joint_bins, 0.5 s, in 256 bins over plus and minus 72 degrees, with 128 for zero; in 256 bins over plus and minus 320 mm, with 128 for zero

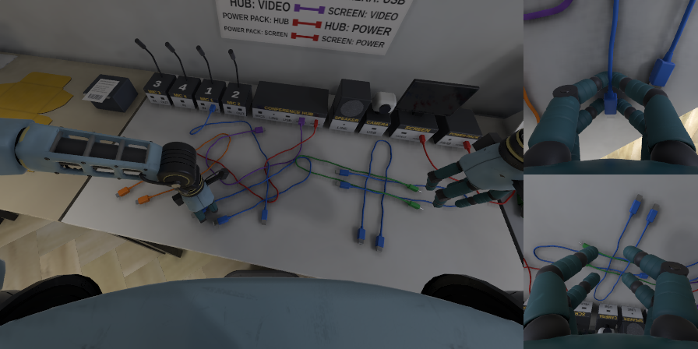R joints 92 107 -83 139 96 -96 -58, 290 -371 191, 1 0 -100, 0 100 0, 27, tips 19 -21 131, 19 22 131, -19 22 131, -19 -22 131. L joints 94 49 -123 129 -108 66 -63, 329 158 16, 0 0 -100, -83 -55 0, 0, tips 18 4 130, 19 -5 132, -19 -13 130, -19 12 130. Torso joints 665. Base. Head 0 60. Camera 119 -1 568, 50 0 -87, 0 -100 0

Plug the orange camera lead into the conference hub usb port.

128 128 128 128 128 128 128 62 128 128 128 128 128 128 128 128 128 128 128 128 128 128 128 128 128 128 128 89 128 145 134 128 105 139 128 108 138 128 147 138 128 128 128 128 128 128
